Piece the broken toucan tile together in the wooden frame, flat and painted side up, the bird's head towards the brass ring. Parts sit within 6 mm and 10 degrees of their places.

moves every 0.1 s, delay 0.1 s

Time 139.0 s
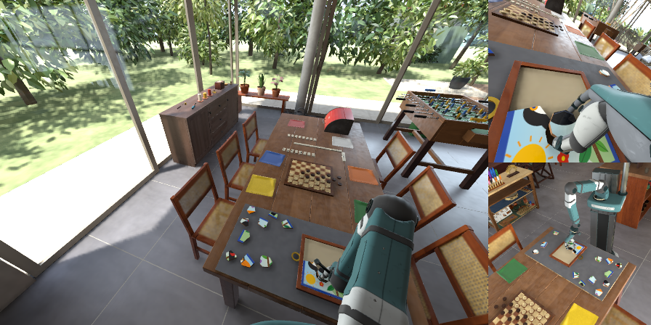C538 R597738338475596514583513554037t514511624i515582626m506545563e593597318

R500499500499501501500t501496500i500504500m500498507
R499498501498503504500m500498507
R498497501496504506500m500500506
R495497498497503505500m500501505
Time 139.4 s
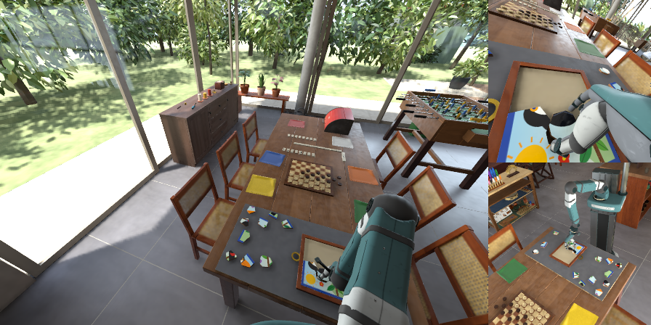C538 R597737338472595513584517552043t515507624i515587626m506542570e593596318

R492498495499501502500
R491500494500499500500
R493500495
R496500497
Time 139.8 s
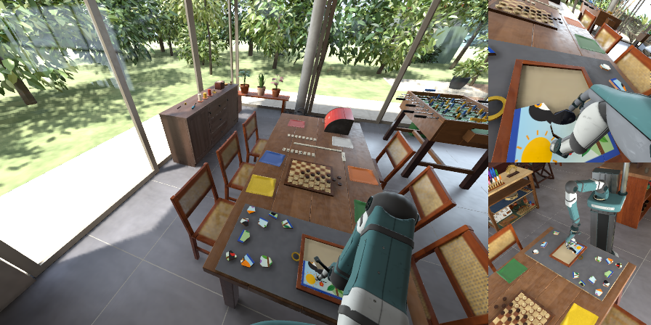C538 R594737336470595512584521551044t515506624i515587626m506544574e592594318

Ri501499500
hold
hold
R501491501i500497500
R500483502t500504500i500499500
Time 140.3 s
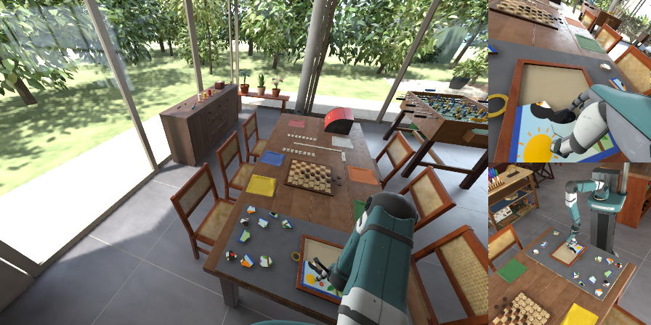C538 R593736336470595511584521551045t515506624i515588625m506544574e591594318

R490484505500495499500i500501500
R475490507500489498500t501504500
R458495511500483497500t501500500i500498500
R445498514501477496500t500504500i500493500m500500499
